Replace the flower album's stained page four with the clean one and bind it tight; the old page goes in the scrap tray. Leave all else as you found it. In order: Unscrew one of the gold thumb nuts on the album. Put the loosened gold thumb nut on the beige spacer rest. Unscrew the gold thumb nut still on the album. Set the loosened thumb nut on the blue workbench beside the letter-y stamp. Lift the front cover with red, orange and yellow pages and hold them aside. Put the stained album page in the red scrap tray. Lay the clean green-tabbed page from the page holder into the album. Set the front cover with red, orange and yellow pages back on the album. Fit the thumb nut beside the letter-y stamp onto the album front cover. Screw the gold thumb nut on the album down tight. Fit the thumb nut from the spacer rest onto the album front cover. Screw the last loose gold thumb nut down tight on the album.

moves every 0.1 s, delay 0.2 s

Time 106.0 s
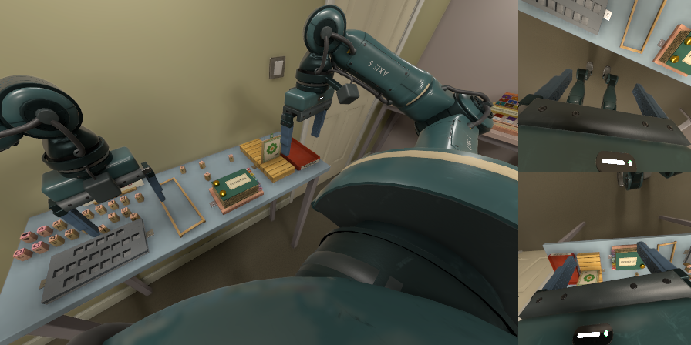C543 R527560343500600500426499433110e593539328 L437575301500600501574499567110e394524239 E458542

hold
B500499500
B501496499
B501491497
B502487495
B502482494
B503479493
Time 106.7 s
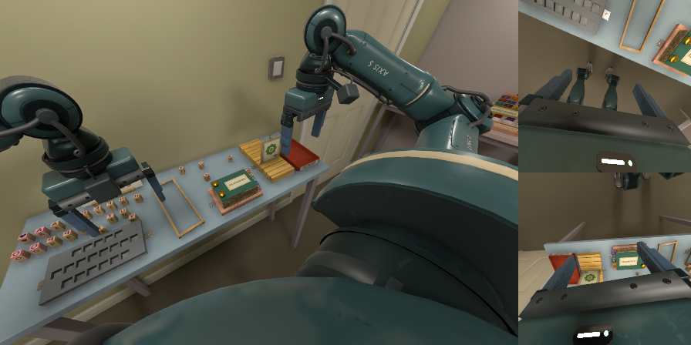C542 R526560349500600500426500433110e593538334 L436575307500600501575499567110e393524245 E458542

B504475492
B504472491
B504468490
B505466489
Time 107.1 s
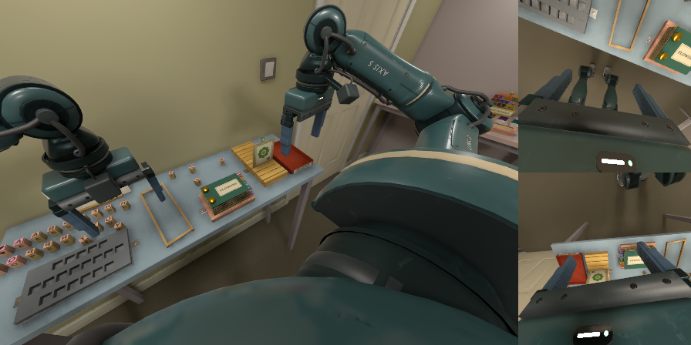C542 R530559347500600500425500434110e596538332 L439574306500600501575499566110e395523244 E458542

B505464488
B505462488
B505461487
B506460487
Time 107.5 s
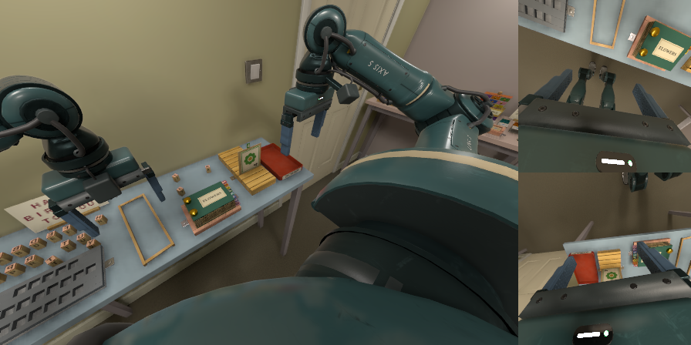C543 R528559344500600500425499434110e594538328 L437574303500600501575499566110e394523241 E458542

B506460487
B506461487
B505462487
B505463488
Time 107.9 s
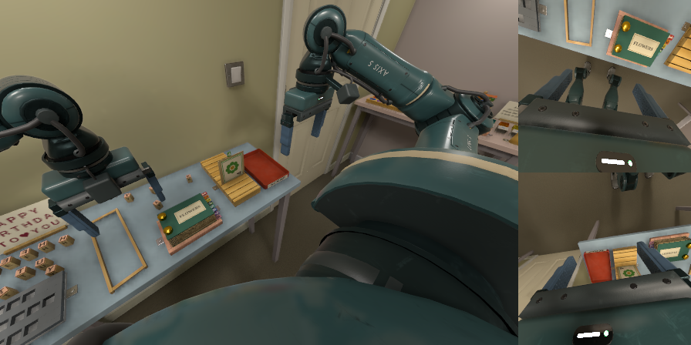C542 R529557343500600500425499434110e595536328 L438572302500600501575499566110e395521240 E458542

B505464489
B505467489
B504470490
B503473491
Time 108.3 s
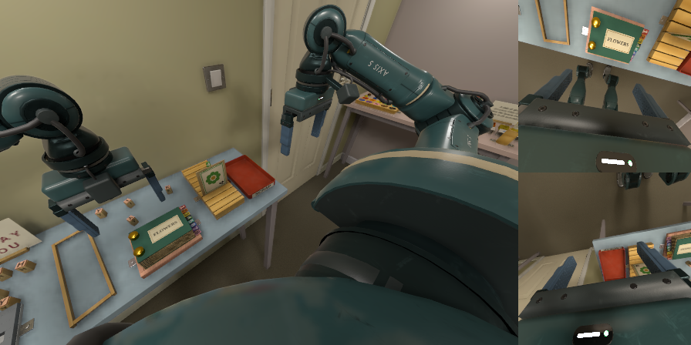C543 R526560345500600500426499433110e592539330 L435575303500600501574499567110e393524240 E458542

B503476492
B503480493
B503484495
B502488496
